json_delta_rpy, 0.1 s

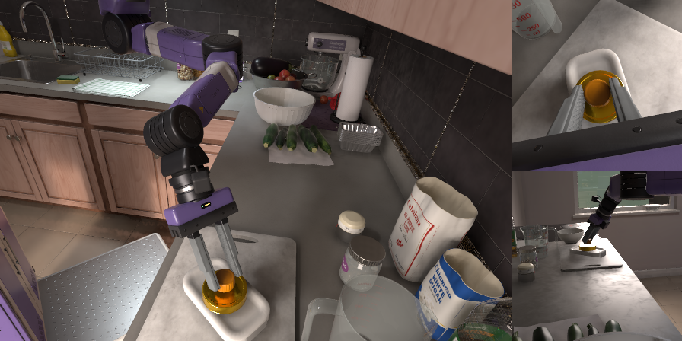R 190 -751 86, 3 -58 -82, -100 -5 0, 36. Camera 11 -1026 509, 55 65 -53, 79 -61 7

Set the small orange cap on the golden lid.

{"arm": {"position": {"x": 0.2, "y": 0.6, "z": -2.1}, "grip": 0.24}}
